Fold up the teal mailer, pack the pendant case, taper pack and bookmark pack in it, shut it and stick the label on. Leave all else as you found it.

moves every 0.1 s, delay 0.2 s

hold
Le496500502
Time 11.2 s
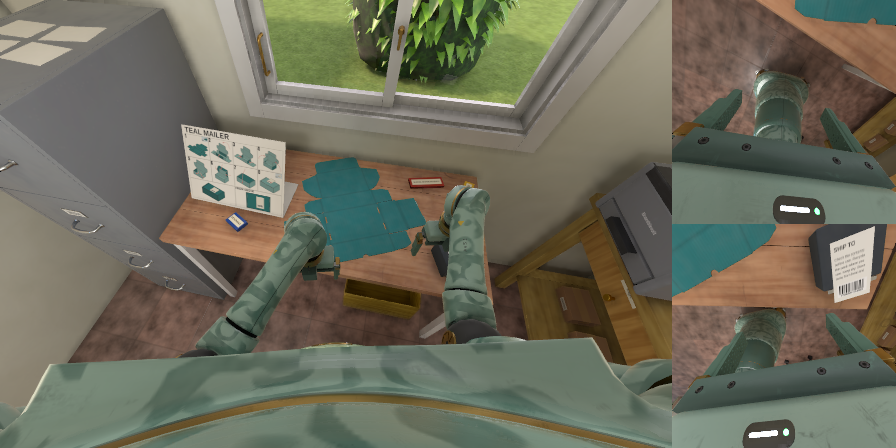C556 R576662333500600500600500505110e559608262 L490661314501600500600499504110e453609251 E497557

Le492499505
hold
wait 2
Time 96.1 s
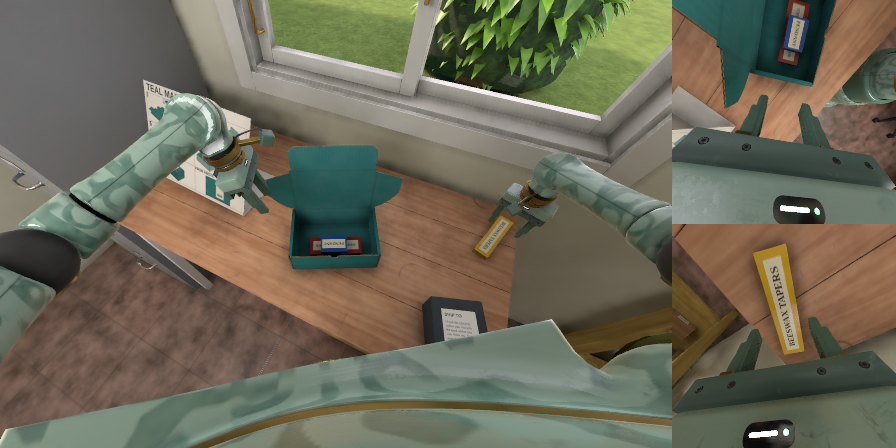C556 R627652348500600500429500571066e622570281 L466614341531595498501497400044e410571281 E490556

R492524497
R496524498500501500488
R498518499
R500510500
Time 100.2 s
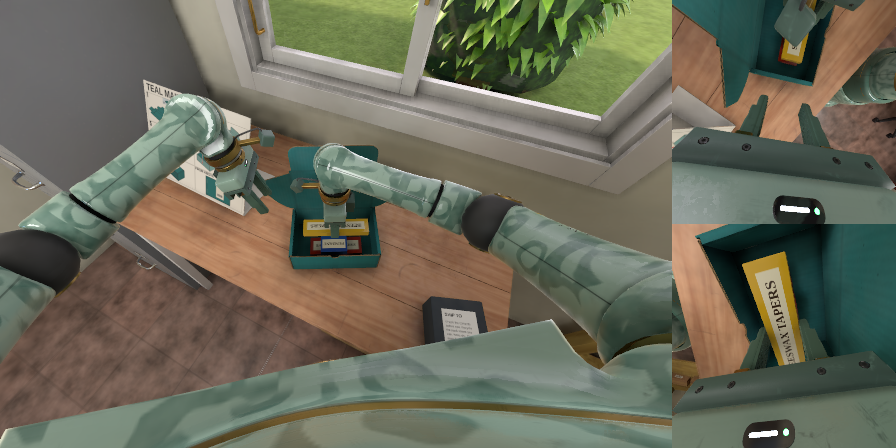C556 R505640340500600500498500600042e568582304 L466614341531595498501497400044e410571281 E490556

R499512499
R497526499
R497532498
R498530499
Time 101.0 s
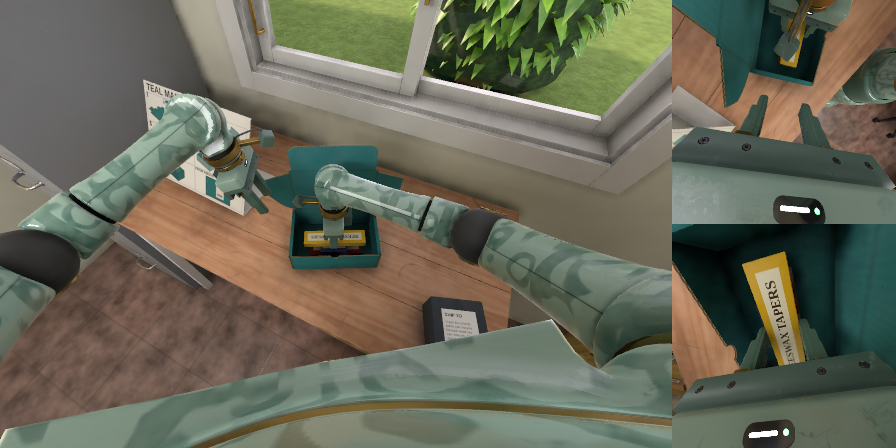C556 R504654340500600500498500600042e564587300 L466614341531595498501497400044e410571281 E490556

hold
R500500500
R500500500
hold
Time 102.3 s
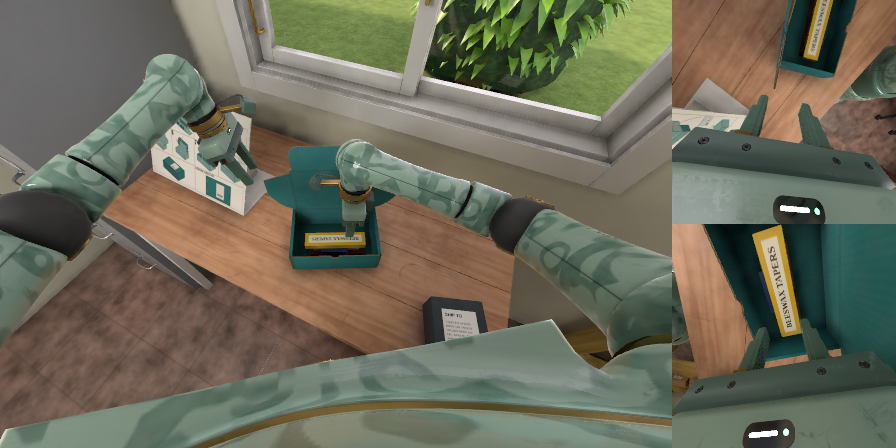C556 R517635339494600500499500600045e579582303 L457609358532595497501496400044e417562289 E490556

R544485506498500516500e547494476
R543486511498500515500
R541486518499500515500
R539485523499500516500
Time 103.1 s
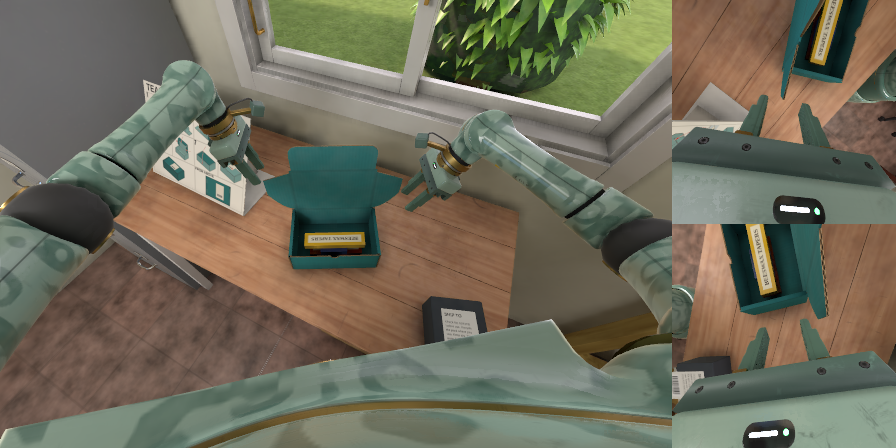C556 R551622351449586497498503600045e612576288 L459611360531595498501497400044e423561291 E490556

R498484525500500509500
hold
hold
hold
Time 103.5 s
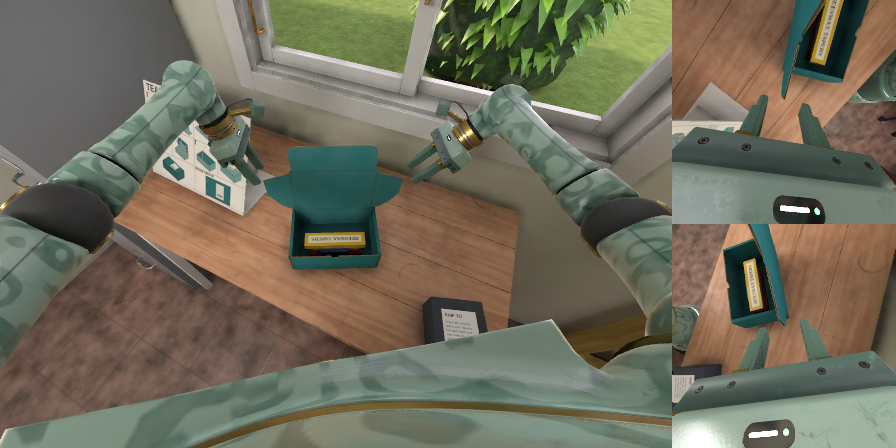C556 R553614364436576496498503600045e607573295 L459612360531595498501497400044e423561291 E490556

hold
hold
R500500500
R500500500
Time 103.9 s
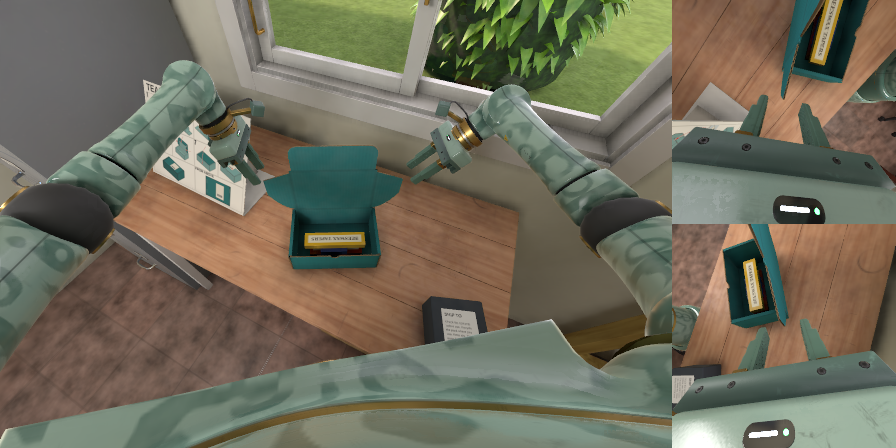C556 R553614364436577497498503600045e606573295 L459612360531595498501497400044e423561291 E490556

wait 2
R492510499501500500500 L504513498501500500500
R483521498502500500486 L509526497502500500486
R479525498 L511531498
R481522499501500500460 L510528500501500500464
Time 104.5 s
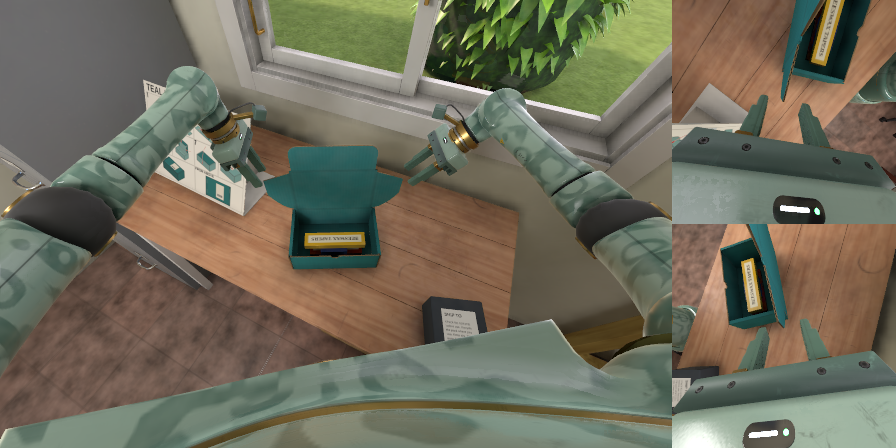C556 R550618364436577497498502600045e605574296 L460615360531595499501498400044e423563291 E490556

R488515499500500500470 L506519499
R494506499500502500500 L503508498500499500500
R495507497500508500500 L503508496500492500500
R495507494499515500500 L504508493500485500500
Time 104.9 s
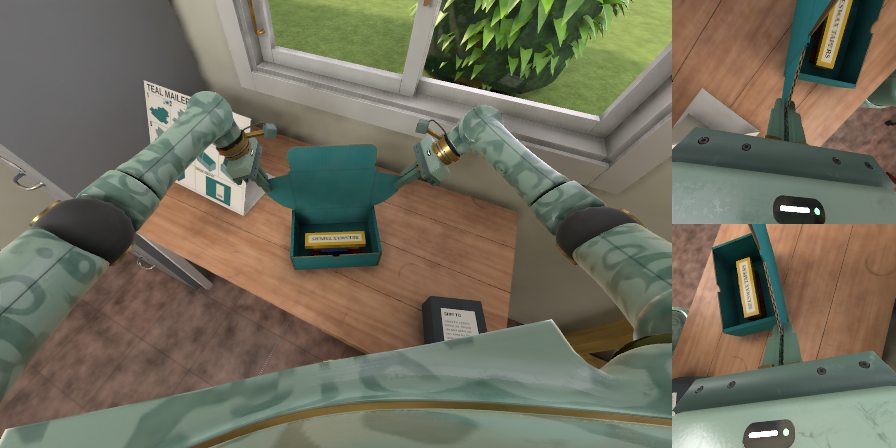C556 R545624364436577499498500600002e601579296 L462624361531595500502500400002e427567291 E490556

R494507491499518500500 L505508491499482500500
R494507491499519500500 L505508490499482500500
R493507491499519500500 L506508491499482500500
R493507492498519500500 L506507491499482500500
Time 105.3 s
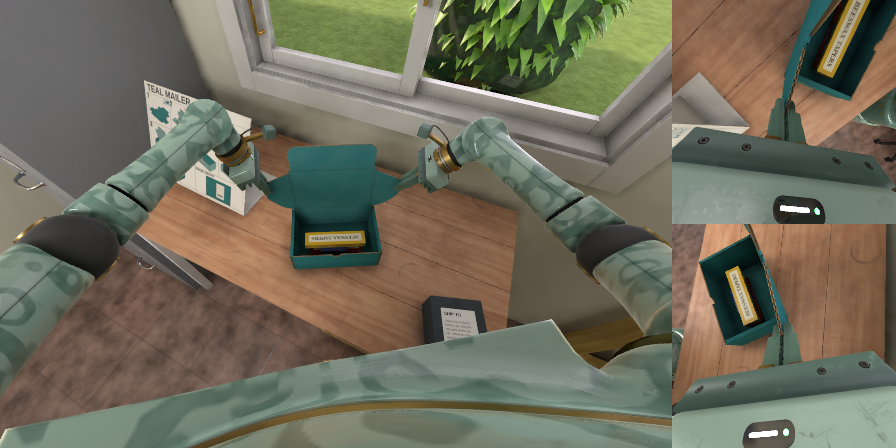C556 R545624362437577513520499598002e607581290 L463624358530595508523500403002e421570287 E490556

R492506492498518500500 L507507491498482500500
R492506492498518499500 L507507492498482500500
R492506492498518499500e500509488 L507507492498482500500
R492506492497518500500e497511490 L507507492498482500500
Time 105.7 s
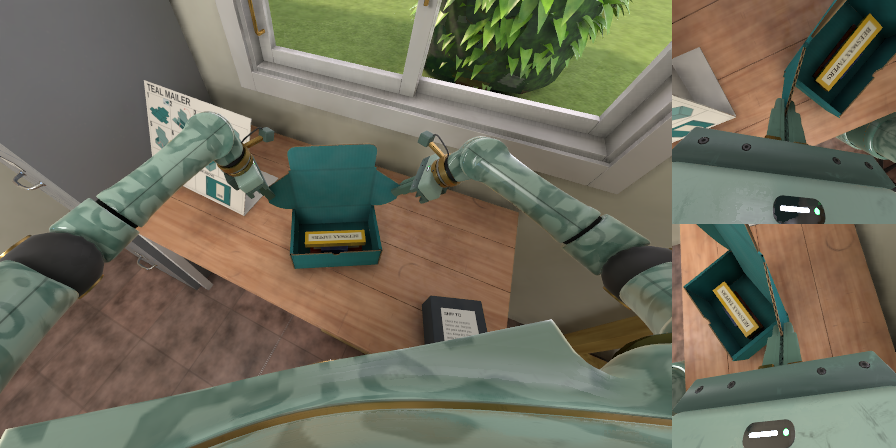C556 R543624358443576531547499588002e613582282 L464624355527595516549501413002e415574283 E490556

R491506493497518500500 L507507492498482500500
R491506494497518500500 L507507493498482500500
R491506494497518500500 L508506494498482500500
R491506494497518500500 L508506494498482500500
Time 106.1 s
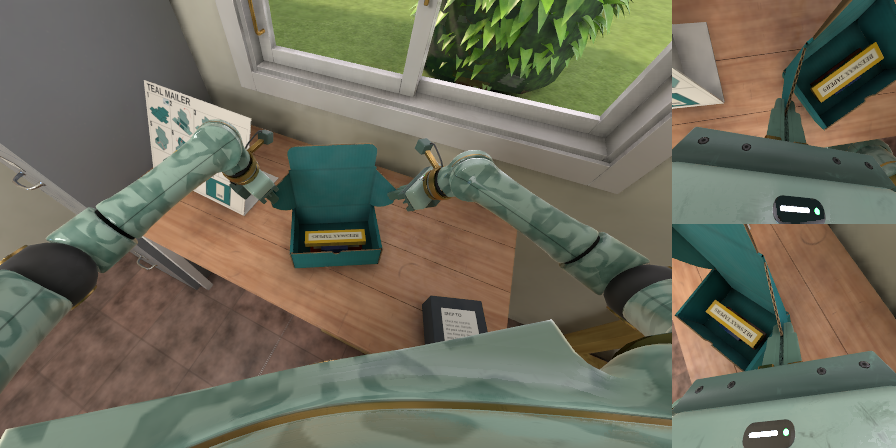C556 R541624355454576546569499572002e614585276 L467624351522595524571501430002e413576280 E490556

R491506495497518500500 L508506494498481500500
R491506496497518500500 L508506495498481500500
R491506497498518500500 L508506496498482500500
R491505497498518500500 L508506496498482500500
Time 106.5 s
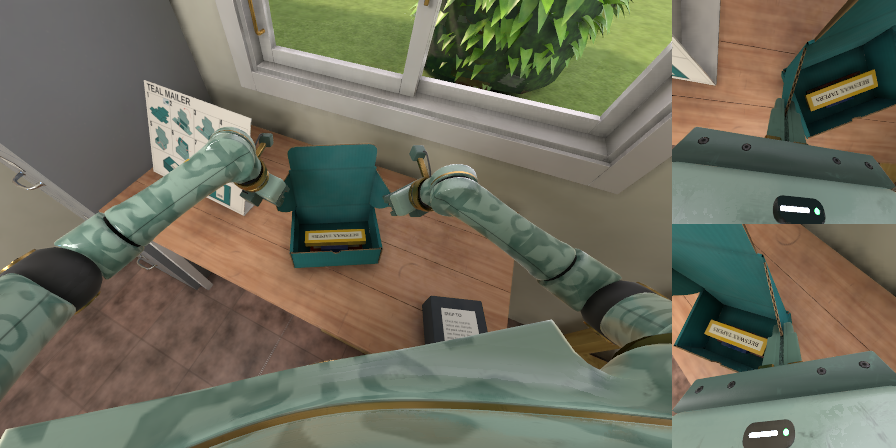C556 R537624353468576557586499550002e608592273 L470624349515594529588501452002e414578279 E490556

R491505498497518500500 L508505497497481500500
R492505498498518501500 L507506497498481500500
R492507496502517501500 L507507496502482500500
R493509494505517501500 L506509493505483500500
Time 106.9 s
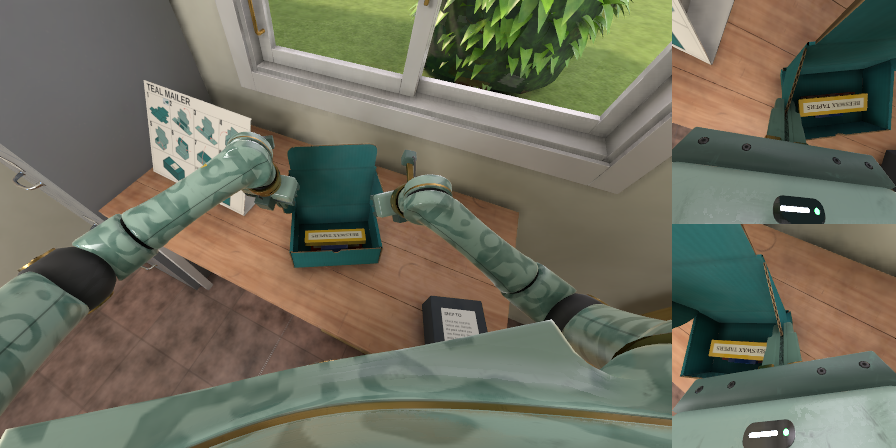C556 R534624351484576564597499525002e597600271 L474624348507594532597500478002e417579280 E490556

R494510492508515501500 L505510491508485500500
R495511492510513501500 L504512491511487499500
R497513492512510501500 L503513491513490499500
R499513491513508501500 L502514491513492499500
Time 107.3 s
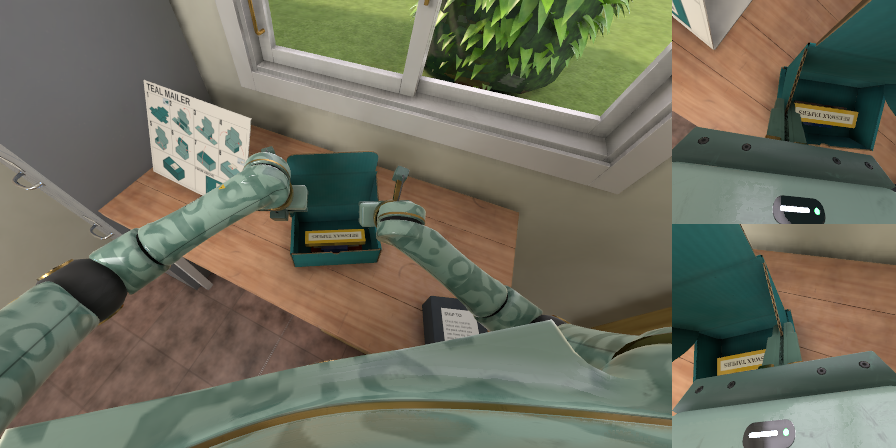C556 R531626348498566575600500502002e587606264 L477626344500589545600500500002e420583277 E490556

R501514491514505501500 L500514491515495499500
R502514491516503500500e507500487 L499515490516497499500
R502515492517502499500e506499489 L498515491517498499500
R503515492517502499500e501500490 L498515491517499500500
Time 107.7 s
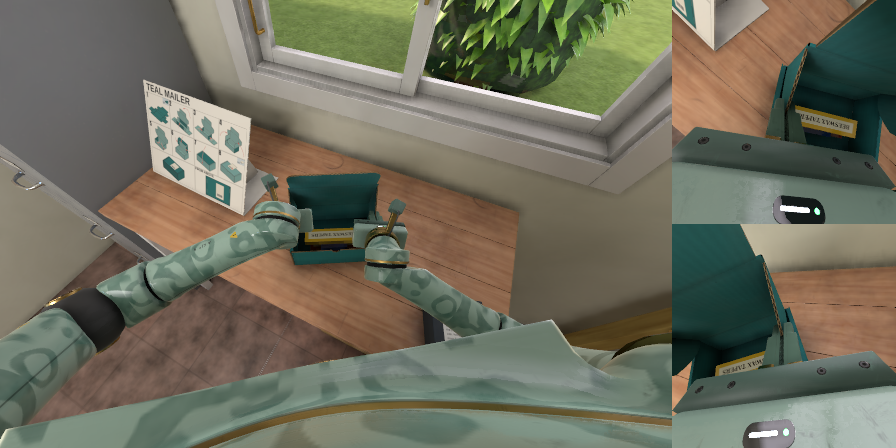C556 R529631344503547588600504495002e587608255 L478631341496576565600498508002e418590269 E490556

R503515493518501498500 L498515491518500500500
R503514494517500498500 L497514492517501500500
R502509497511501498500 L498508495511501500500
R502503500504502499500
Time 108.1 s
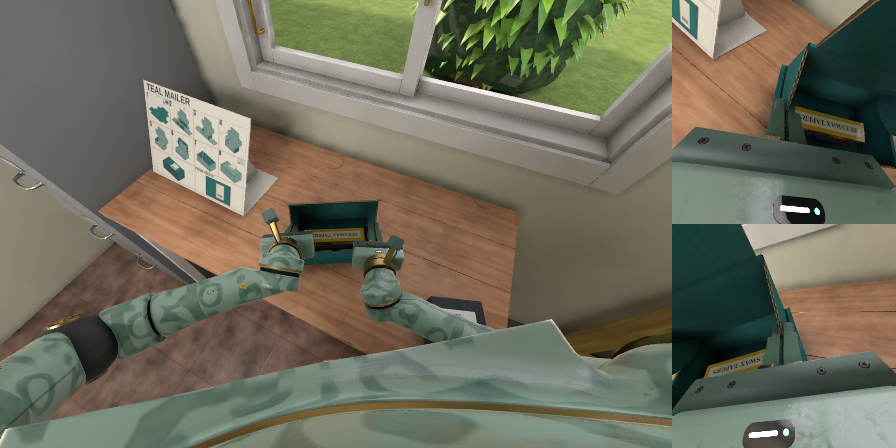C556 R530638341502522598600505497002e589608251 L478638338496557582600497507002e416595261 E490556

hold
hold
L499499499501500498522
hold
hold
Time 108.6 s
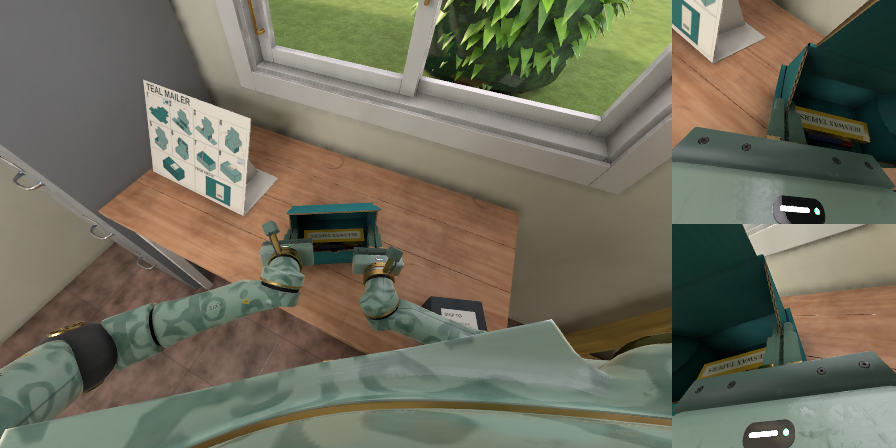C556 R529639340501516599600505498002e588609250 L478639337496552585600497507002e416597259 E490556

hold
L500500496
L501498479e495504491
L499494462499500501500e489505481
